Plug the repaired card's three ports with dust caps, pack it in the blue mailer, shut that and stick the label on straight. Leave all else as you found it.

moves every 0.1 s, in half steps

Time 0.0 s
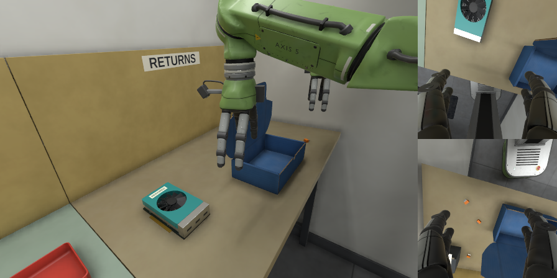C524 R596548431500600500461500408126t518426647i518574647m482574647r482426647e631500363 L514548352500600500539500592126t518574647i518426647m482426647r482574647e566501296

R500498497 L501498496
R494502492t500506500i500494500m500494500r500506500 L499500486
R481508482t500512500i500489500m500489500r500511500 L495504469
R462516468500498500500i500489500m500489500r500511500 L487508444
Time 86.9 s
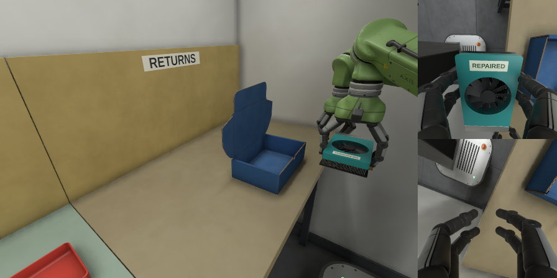C524 R612578421499600501403499526030t519477647i518523647m482523647r482478647e673520376 L586564363499600500423499564089t519554647i518449647m482449646r482554647e596519291

Li499548490m499549489r499450490
Li499548490m499549489r499450491
Li499548490m499549489r499450491
Lt500467497i499548490m499549489r499450491
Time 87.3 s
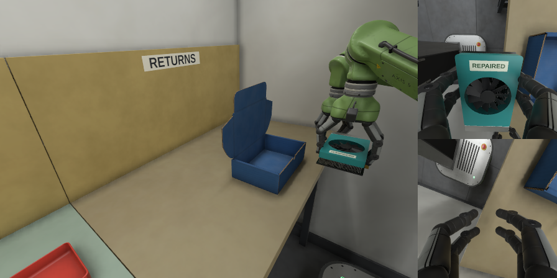C524 R611579424500600500403500526030t519477647i518523647m482523647r482478647e673520376 L585564366500600499423500564089t519554647i518449647m482449646r482554647e596519291

Li499548490m499550489r499450491
Li499549490m499550489r499450491
Li499549489m499550488r498449490
Lt500466496i498549489m498550488r498449490
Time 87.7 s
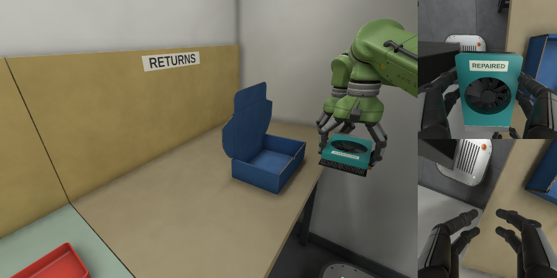C524 R612579422499600501403499526030t519477647i518523647m482523647r482478647e673520376 L586564364500600500423500564089t519554647i518449647m482449646r482554647e596519291

Li498549489m498550488r498449490
Li498549489m498550488r498449490 E504499
Li498549489m498550488r498449490 E523495
Li498549489m498550488r498449490 E552489
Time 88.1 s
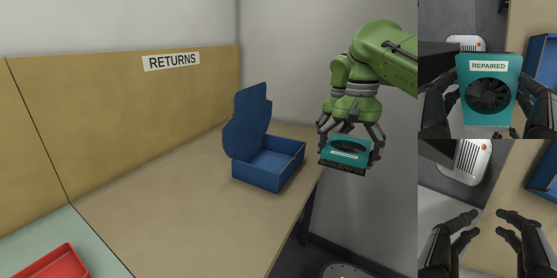C524 R611579423499600501403499526030t519477647i518523647m482523647r482478647e673520376 L585564365500600499423500564089t519554647i518449647m482449646r482554647e596519291

Li498549489m498550488r498449490 E576484
Li498549489m498550488r498449490 E580483
Li498549489m498550488r498449490 E561487
Li498549489m498550488r498449490
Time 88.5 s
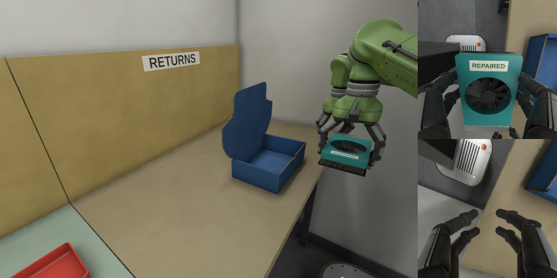C524 R611579423499600501403499526030t519477647i518523647m482523647r482478647e673520376 L585564364500600499423500564089t519554647i518449647m482449646r482554647e596519291

Li498549489m498550488r498449490
Li498549489m498550488r498449490
Li498549489m498550488r498449490
Li498549489m498550488r498449490
Li498549489m498550488r498449490
Li498549490m498550489r498449490
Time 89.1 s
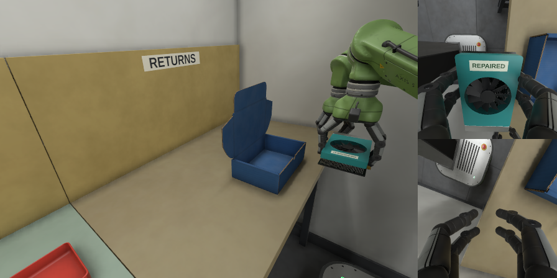C524 R611579423499600501403499526030t519477647i518523647m482523647r482478647e673520376 L585564364500600499423500564089t519554647i518449647m482449646r482554647e596519291

R490496507 L490496507t500467497i498549490m498550489r498450490
R478492517 L476496518i498549490m498549489r498450490
R454486532 L455496537i498549489m498550488r498450490
R433478548 L437496556i498549489m498550488r498449490
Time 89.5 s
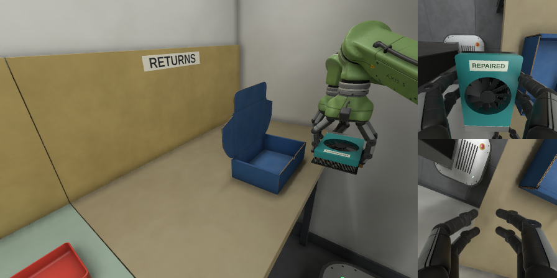C524 R607577426499600501403499526030t519477647i518523647m482523647r482478647e668521380 L581564368500600499423500564089t519554647i518449647m482449646r482554647e597520296

R424474555500488500500 L422496566i498549489m498550488r498449490
R425476557500474500500 L414494572i498549489m498550488r498449490
R433474548500450500500 L410494573i498549489m498550488r498450490
R446470538500428500500 L410494573i498549489m498550488r498450490
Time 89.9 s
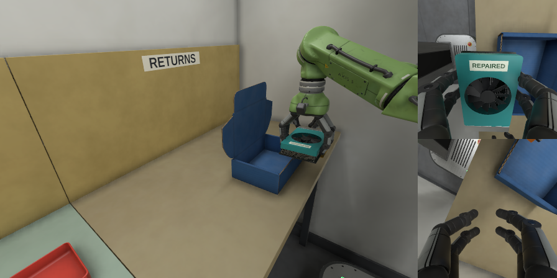C524 R591572438500600500400500507030t519477647i518523647m482523647r482478647e652521392 L563564383500600499423501564089t519554647i518449647m482449646r482554647e592521315

R459468529500412500500 L416492568i498549490m498549489r498450491
R465464524501404502500 L424492565i498549490m498549489r498450491
R469460521501402502500 L439494552i498549489m498549488r498450490
R470458523500402500500 L455494537t500466496i498549489m498550488r498449490
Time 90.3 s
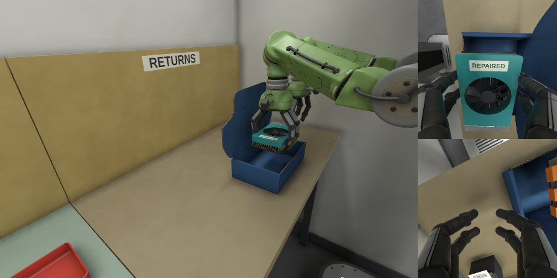C524 R583565443499600500417500444030t519477647i518523647m482523647r482478647e644517398 L546564396500600499423501564089t519554647i518449647m482449646r482554647e583518331

R470458523500400500500 L476494521i498549489m498550488r498449490
R470458520500400500500 L492494506503500500500i498549489m498550488r498449490
R469458521500400500500 Li498549490m498550489r498450490
R469458521500400500500 Lt500467497i498549490m498549489r498450490
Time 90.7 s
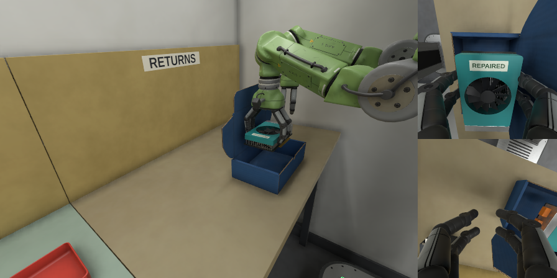C524 R576557448500600499475499403030t519477647i518523647m482523647r482478647e636511404 L543563399500600499423501564089t519554647i518449647m482449646r482554647e581518334

R469458521501400502500 L503496500503500500500i498549490m498549489r498450491
R469458521501400502500 Li498549489m498550488r498450490
R469458521503404500500 L502496499i498549489m498550488r498449490
R473462521503410500500 Li498549489m498550488r498449490
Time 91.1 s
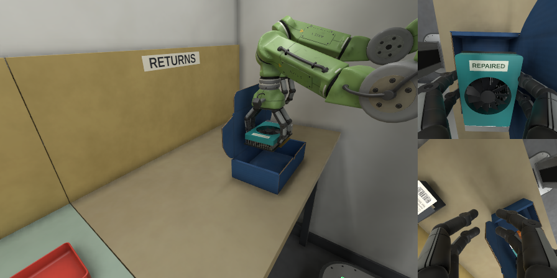C524 R569549453500600500545500410030t519477647i518523647m482523647r482478647e629503409 L543563399500600500423500564089t519554647i518449647m482449646r482554647e581518334

R479468516500426500500 Li498549489m498550488r498449490
R486476511500446500500 Li498549489m498550488r498450490
R492486503501470502500 Li498549489m498550488r498450490
R497494500501488502500 Li498549489m498549488r498450490
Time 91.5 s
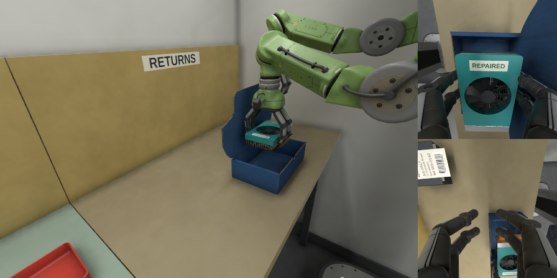C524 R565544456500600500577500436030t519477647i518523647m482523647r482478647e626497411 L543563399500600500423500564089t519554647i518449647m482449646r482554647e581518334

Li498549490m498549489r497450491
Li497549490m498549489r497450491
Li497549489m498550488r497450490
Lt500466496i497549489m498550488r497449490
Li497549489m497550488r497449490
R504498495 L502494496i497549489m497550488r497449490
Li497549490m497550489r497450490
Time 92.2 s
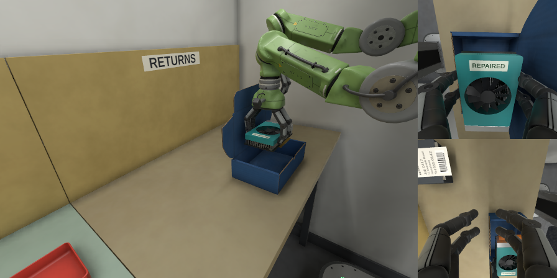C524 R565544456500600500577500437030t519477647i518523647m482523647r482478647e626497411 L543563399500600500423500564089t519554647i518449647m482449646r482554647e581518334

Lt500467497i497549490m497549489r497450490
Li497549490m497549489r497450491
Li497549489m497549488r497450490
L502502499i497549489m497550488r497449490
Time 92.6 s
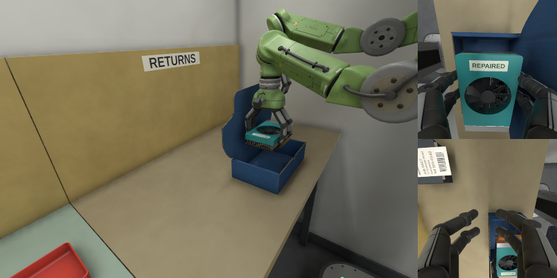C524 R565544456500600500577500437030t519477647i518523647m482523647r482478647e626498411 L543563399500600500423500564089t519554647i518449647m482449646r482554647e581518334

L502516499i497549489m497550488r497449490
L503536498i497549489m497550488r497449490
L505560496i497549489m497550488r497450490
L504574495i497549489m497549488r497450490
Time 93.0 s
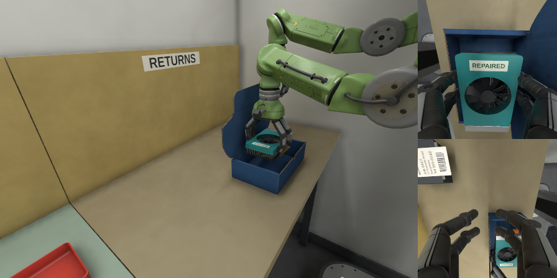C524 R565544456500600500577500437030t519477647i518523647m482523647r482478647e626498411 L543574399500600500423500564089t519554647i518449647m482449646r482554647e582520333

L504578495i497549489m497549488r497450490
L502572496i497549490m497549489r497450491
L503558498i497549490m497549489r497450491
L502540499i497549489m497550488r497450490
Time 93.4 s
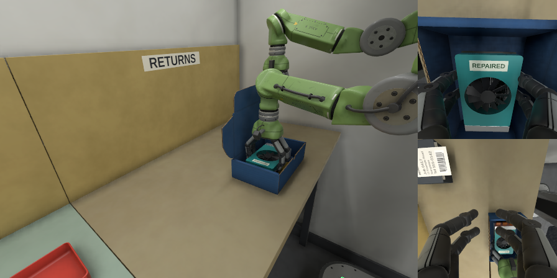C524 R565544456500600500577500437030t519477647i518523647m482523647r482478647e626498411 L544588399500600500423500564089t519554647i518449647m482449646r482554647e582522332

L503526498t500466496i497549489m497550488r497449490
L502520496500500500500t500478499i498534496m498534496r498465497
Lt500495501i500508501m500508501r500492501
L502500499t500501500i500499500m500499500r500501500
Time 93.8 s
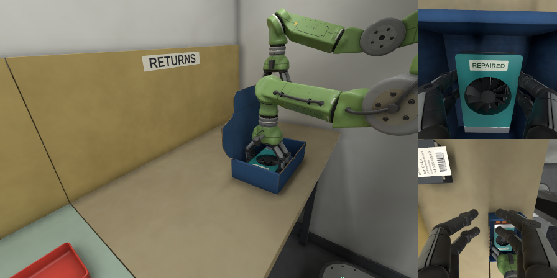C524 R565544456500600500577500437030t519477647i518523647m482523647r482478647e626497411 L544592398500600499423501564091t519555647i518448647m482448647r482555647e582523332

Lt500501500i500499500m500499500r500501500
Lt500501500i500499500m500499500r500501500
Lt500502500i500498500m500498500r500502500
Lt500507499i500494500m500493500r500507500
Lt500506500i500492500m500493500r500507500
Lt499503500i500495500m500495500r500505500
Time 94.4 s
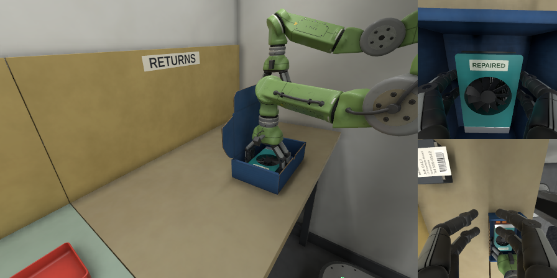C524 R565544456500600500577500437030t519477647i518523647m482523647r482478647e626498411 L544592398500600500423500564104t519562646i518441647m482441647r482562647e582523332

Lr500499500
Lt499498500
hold
Lt500499500
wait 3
L500490497
L500478497
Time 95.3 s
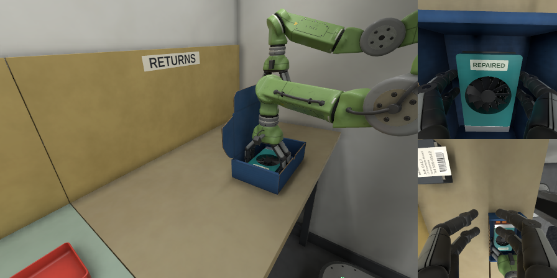C524 R565544456500600500577500437030t519477647i518523647m482523647r482478647e626498411 L544590398500600500423500564105t518561647i518439647m482440647r482561647e582523332

L500458497
L501442494t500498500i500502500m500503500r500497500
L500428490t500492500i500508500m500509500r500492500
L495422484t500488500i500511500m500512500r500488500
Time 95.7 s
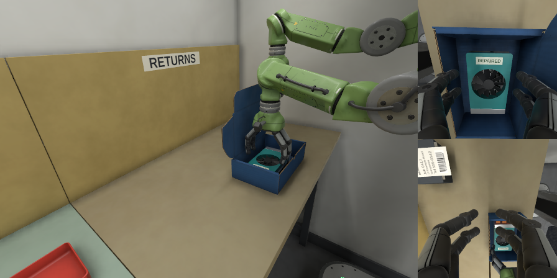C524 R565544456500600500577500437030t519477647i518523647m482523647r482478647e626497411 L544578397500600500423500564097t518556647i518443647m482445647r482556647e583522331

L483422468i500511500m500512500r500488500
L471428452t500493500i500511500m500512500r500488500
L457440437t500496500i500511500m500512500r500488500
L448450429500498500500t500496500i500511500m500512500r500488500
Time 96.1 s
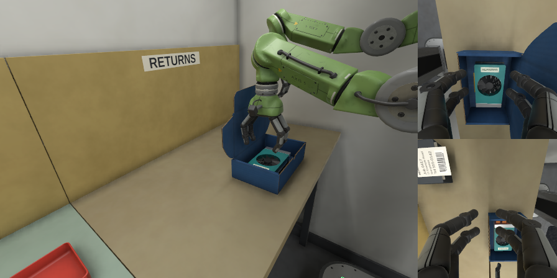C524 R565544456500600500577500437030t519477647i518523647m482523647r482478647e626497411 L537564387500600501423500564074t518547647i518457647m482459647r482542647e582520327

L440454425t500494500i500512500m500512500r500488500
L436454428t500492500i500512500m500512500r500488500
L428456439t500491500i500512500m500512500r500488500
L423456451t500488500i500512500m500506500r500489500
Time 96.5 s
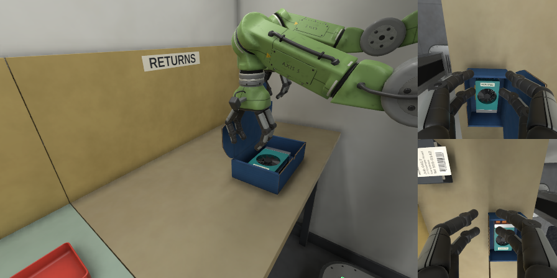C524 R565544456500600500577500437030t519477647i518523647m482523647r482478647e626497411 L523554373500600501423499563052t518538647i518470647m482472647r482529647e580516325

L420456470t500488500i500506500m500505500r500495500
L423458491t500488500i500505500m500504500r500496500
L433462518t500496499i500509498m500509498r500492498
L449466536t500482494i500530488m500530488r500470488
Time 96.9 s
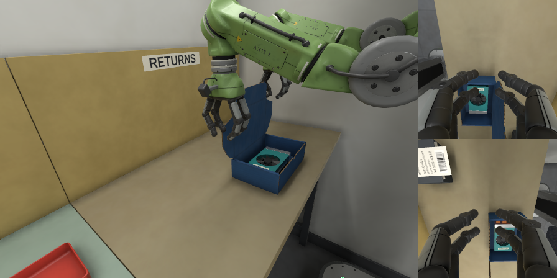C524 R565544456500600500577500437030t519477647i518523647m482523647r482478647e626498411 L507546373501600500423500563031t518526646i518479646m482479646r482521646e568509330

L467474540t500497500i500501500m500500501r500500501
L481482532t500487497i500513495m500513495r500487495
L493490518t500506503i500484505m500485505r500516505
L499496506i500489503
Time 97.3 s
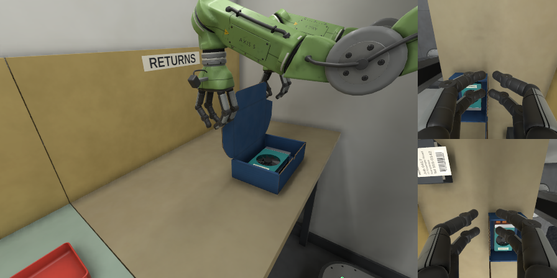C524 R565544456500600500577500437030t519477647i518523647m482523647r482478647e626498411 L503543379500600500423500563015t518518645i518487644m482487644r482513644e562505335

hold
Lm500494502
R500500497 L503500500
R496504491 L508504507
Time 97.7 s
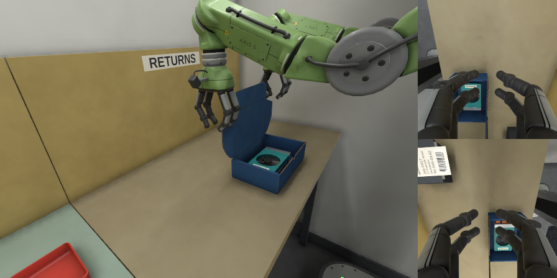C524 R565544456500600500577500437030t519477647i518523647m482523647r482478647e626498411 L503544379500600500423500563029t518523646i518477647m482477647r482523646e562505336

R488508481 L516508515
R480514467 L526514528
R474518459 L532518536
R474516459 L532514536
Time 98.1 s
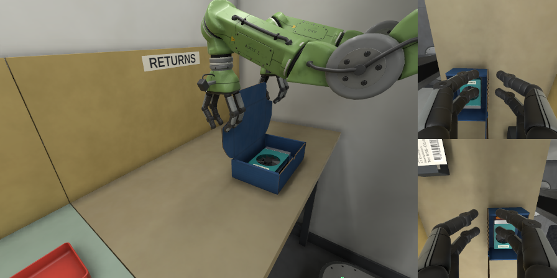C524 R560547449500600500577500437030t519477647i518523647m482523647r482478647e625499409 L508547386500600500423500563030t518523646i518477647m482477647r482523646e564507337

R476510465t500503500i500497500m500497500r500503500e488498491 L527510529t500497500i500503500m500503500r500498500
R485504476t500505500i500495500m500495500r500505500 L519506518t500495500i500505500m500505500r500496500
R492502486i500495500m500495500r500505500 L512500509m500505500
Rt500505500i500495500m500495500r500505500 Lt500495500i500505500m500505500r500496500
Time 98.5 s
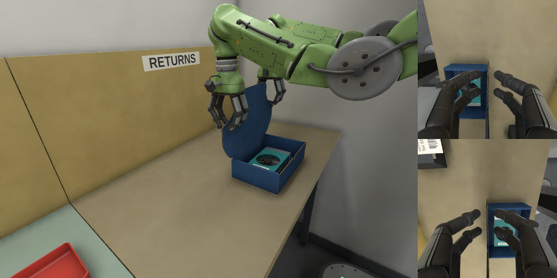C524 R557548445500600500577500437021t519481647i518519647m482518647r482482647e623499407 L512548389500600500423500563021t518518646i518481647m482481647r482520646e566508339

Rt500505500i500495500m500495500r500505500 L503498500t500495500i500505500m500505500r500496500
R502498499500502500500t500505500i500495500m500495500r500505500 L502500499500498500500t500495500i500505500m500505500r500496500
R503498498500508500500t500505500i500495500m500495500r500505500 L503500498500492500500t500495500i500505500m500506500r500496500
R506498495500522500500t500505500i500495500m500495500r500505500 L506498495500478500500t500495500i500505500m500505500r500496500
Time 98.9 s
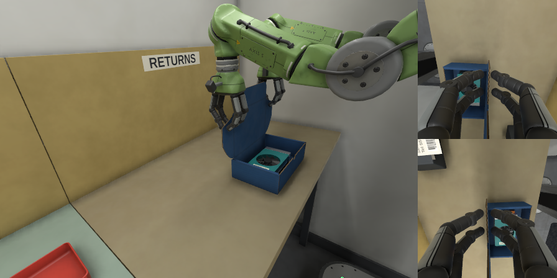C524 R557548445500600500574500433010t519487647i518513647m482513647r482487647e623499407 L512548389500600500420500560010t518512646i518487647m482487647r482515646e566509339

R510498493500538500500t500511495i500484493m500485493r500516493 L510498493500462500500t500497500r500496500
R510498490500548500500t500502500i500498500m500498500r500502500 L511498492500450500500r500496500
R510498487500554500500m500499500 L514498492500446500500t500498499i500503499m500503499r500498499
R510498487500558500500t500502500i500500501m500496499r500500501 L517498492500444500500t500492496i500510495m500511495r500492496
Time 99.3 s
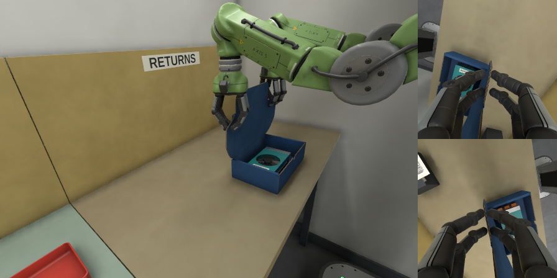C524 R559548443500600500546500411005t519488647i518509646m482512647r482491646e625501406 L514548388500600500404500528006t518512647i518490646m482489647r482511646e567510338

R509500486500558500500t500509496i500489495m500486494r500510495 L518500494500442500500t500487494i500516492m500518491r500486493
R508500484500558500500t500513494i500485493m500482492r500515493 L516498495500442500500t500485493i500516492m500520490r500485493
R505498484500558500500t500509496i500491496m500487495r500509496 L516496498500442500500t500484492i500514492m500521489r500486493
R502498483500558500500t500507497i500497499m500491496r500504498 L516496501500442500500t500483492i500515492m500521489
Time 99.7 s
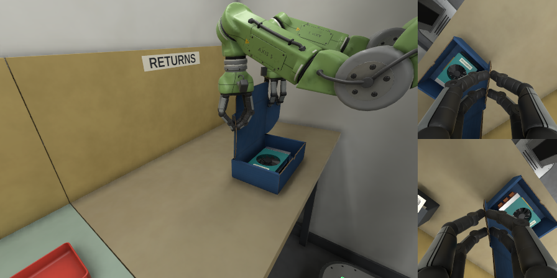C524 R560548440500600500506500400000t519490646i518504644m482510646r482495645e626504405 L517548387499600500401499486000t518510646i518496643m482492646r482506643e569512337

R502500483500560500500t500506498i500499500m500493497r500503499 L517498502502442499500t500484493i500514493m500520490
R501498482500560500500t500505498i500500499m500495498r500502499 L517496502502442499500m500519490r500487494
R501498482500558500500i500500499m500496498 L518496504500440500500
R498498481498558501500t500504498i500501500m500497499r500501500 L516496505500442500500t500487494i500512494m500516492r500489495
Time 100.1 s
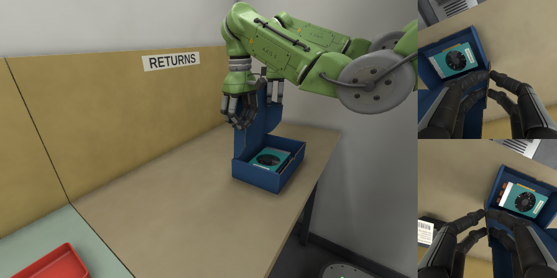C524 R560548437500600501464501407000t519490646i518506644m482509646r482493645e626506404 L520548388499600500415499447000t518509646i518496644m482493645r482506643e570514336

R497500482498558501500r500503499 L516498508500442500500t500489494i500510495m500514493r500491496
R494500485500558500500t500506497i500497499m500495498r500506498 L514498509502442499500t500490495i500508496m500511495r500493497
R492498483500556500500t500507497i500495498m500494497r500508497 L516498511502444499500t500491496i500506497m500509496r500494498
R492498486500552500500m500493497 L513498510500450500500t500491496r500493497
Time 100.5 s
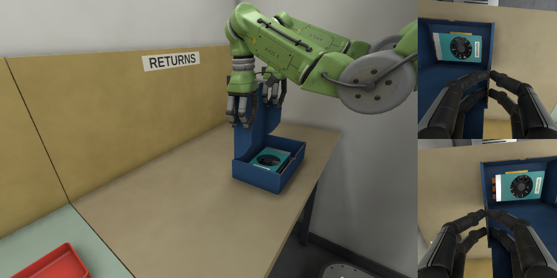C524 R558548434500600501430501429000t519491646i518506645m482508645r482493645e626508403 L522548390499600500444500417000t518510646i518495644m482494645r482508644e571514337

R493498488498542501500i500494498m500493497r500509496 L512498509500458500500i500508497r500491496
R497498492497524500500 L509498506500476497500
R502498496499504498500t500504498i500496498m500496498r500506497 L506498501500496497500t501494497i500506497m500506497r500493497
R507498502499480498500t500501499i500499499m500499499r500502499 L499498496499520498500t500498499i500502499m500502499r500498499
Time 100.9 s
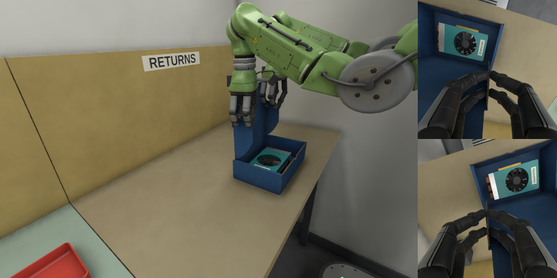C524 R557548433500600501422501438000t518491646i518506645m482508645r482493645e625509403 L523548391500600500454500411000t518510646i518495644m482494645r482508644e571514337

R509498508500458500500t500499500i500501500m500501500r500499500 L494498492500542500500t500501500i500499500m500499500r500501500
R511500512498442501500t500499500i500502500m500501500r500499500 L492500489500556500500t500501500i500499500m500498500r500501500
R511500514500436500500t500498500i500502500m500502500r500498500 L490500487500564500500t500502500i500498500m500498500r500501500
R508498514500434500500t500498500i500503500m500503500r500498500 L489500488500566500500t500502500i500497500m500497500r500502500
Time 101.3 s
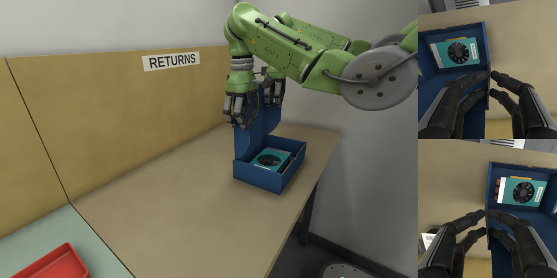C524 R559548436500600500453500412004t518488646i518508645m482510646r482491646e626508403 L521548389500600501422500437003t518512646i518494644m482492645r482511645e571512336

R509498516500436500500t500494500i500507500m500506500r500493500 L486498488498564501500t500505499i500493500m500492500r500506500
R517498512500444500500t500493500i500508501m500507500r500492500 L490498480498556501500t500506500i500492502m500492501r500508501
R529496508500454500500m500506501 L495496471500546500500i500492502m500493501
R547490502500470500500i500505502r500496501 L506490455500528500500t500502501i500494502m500496501r500503502
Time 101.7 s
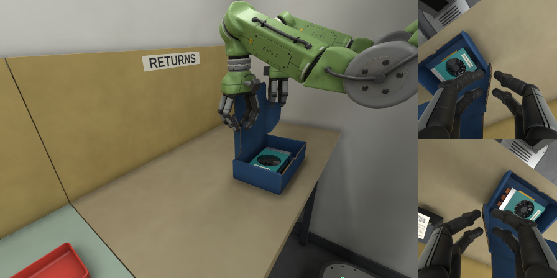C524 R563548438500600500489499401018t518481646i518515645m482517646r482483646e628506404 L519548385500600500404500471017t518518646i518485646m482484646r482518646e571511334

R559488498502486499500t500500501i500503501 L514488442500514500500i500496501
R555488496502494499500 L515490446500506500500
R542492496 L510492460m500499500
R523496500 L504496479
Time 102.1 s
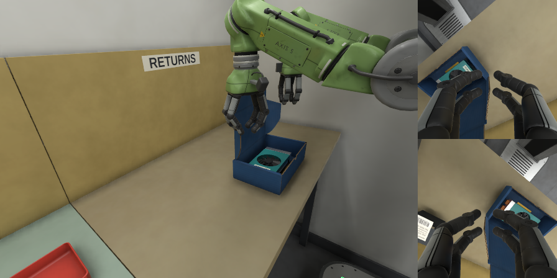C524 R573546438500600500494500400020t518482647i518518646m482517646r482482647e636506401 L521546374500600501403500475019t518518647i518483646m482483646r482518647e576510328

hold
hold
hold
R498490491500480500500t500498500i500503500m500503500r500497500 L498500494503512500500t501502500i500497500m500497500r500502500
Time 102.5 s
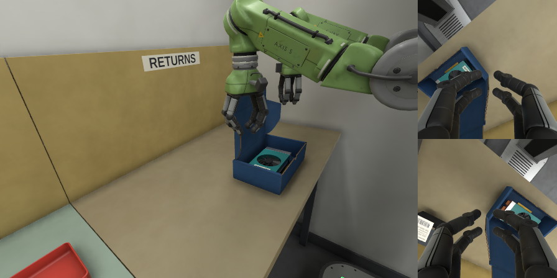C524 R573546438501600500495500400020t518482647i518518646m482517646r482482647e637506400 L521546375500600500403500475019t518518647i518483646m482482646r482518647e576510327

R496478485500458500500t500492500i500508500m500509500r500492500e497494500 L492502489506524501500t501507500i500492500m500492500r500507500e501496492
R492462476500432500500m500508500r500492500e494500502 L481506484510540500500e499488488
R485450471500412500500 L471508482514554499500t500505500
R480448467500400500500 L464510482517562500500
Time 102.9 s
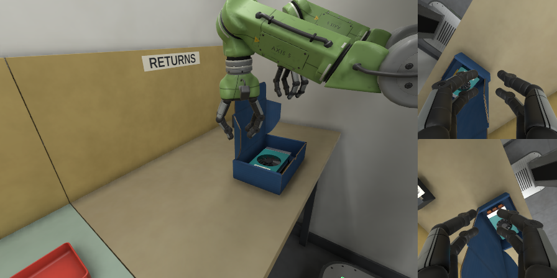C524 R571538433500600500546500411035t518474647i518525646m482525646r482475647e635503400 L516548372502600508400502507034t519525647i518475646m482475646r482524647e576508325

R476448468500394500500 L462510483517564500500
R468450471500392500500 L462512493516566498500
R461456475500394500500 L465512504515566494500
R453460481500394500500 L465512514514566492500
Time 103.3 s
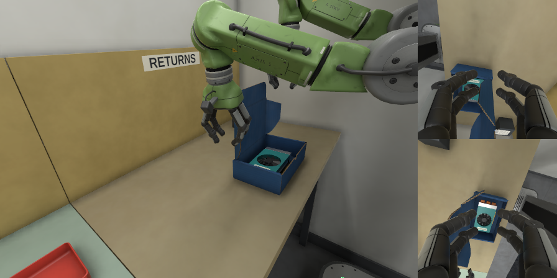C524 R563528427500600501595500469036t518474647i518526646m482526646r482474647e631492399 L508551371512598517415502553034t519525647i518475646m482474646r482525647e569507326

R447464483498394501500 L466512518513564490500
R445468484498394501500e455462507 L467514520513564490500e464484515
R445472484500394500500 L470512520511560492500
R443480488501398502500e448480507 L476508515508548491500e445466527
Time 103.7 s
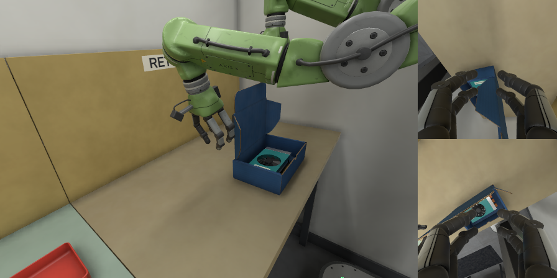C524 R551522424501600500590499544036t518474647i518526646m482526646r482474647e622482401 L502554376527595516446501584034t519525647i518475646m482474646r482525647e556501331

R444488495500408503500e469498506 L484502512506532495500e460468520
R452498499498430501500 L495502504504516499500
R464500499500456500500e466478508 Le497500502
R483500500501480502500 L504498499
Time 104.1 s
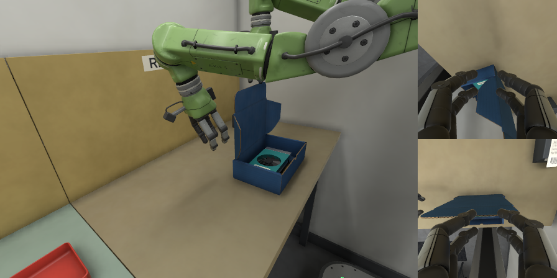C524 R541522424501600500562499578036t518474647i518526646m482526646r482474647e613479402 L500554377531594515456500590034t519525647i518475646m482474646r482525647e551497333

hold
hold
hold
hold
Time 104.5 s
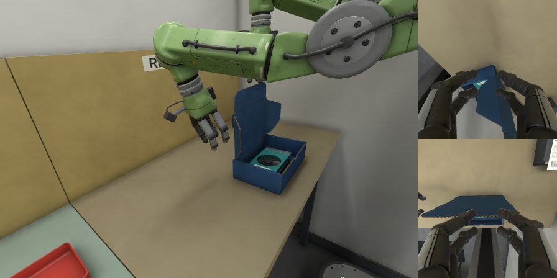C524 R541522424500600500562500579036t518474647i518526646m482526646r482474647e613478402 L500554377530594515456500590034t519525647i518475646m482474646r482525647e551498333

hold
R504500502 L503498500
R504500502 L503498500
hold
hold
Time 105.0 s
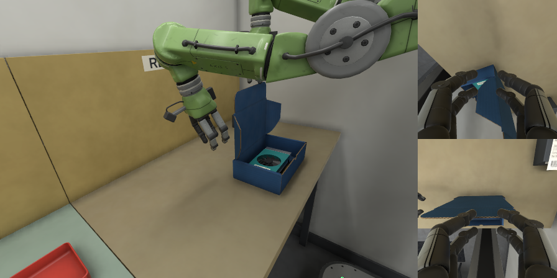C524 R541522424500600500562500579036t518474647i518526646m482526646r482474647e613479402 L500554377530594515455500590034t519525647i518475646m482474646r482525647e551498333

R502504503499500498500 L503498500
R501514504
R500528503497500500500
R500538503497500500500
